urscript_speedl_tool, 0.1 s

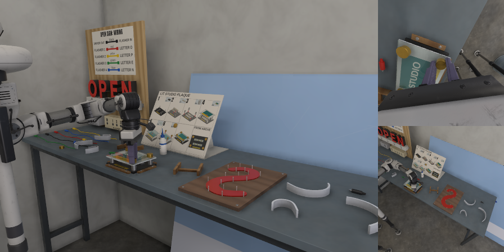R -222 354 1085, 0 100 0, -13 0 -99, 24. Base. Camera 406, 0 21 98, 100 2 0

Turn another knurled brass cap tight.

speedl(in_tool([0.000, 0.000, 0.000, 0.00, 0.00, 0.00]), a=5)
rq_move(174)
set_base([0.000, 0.000, 0.00])
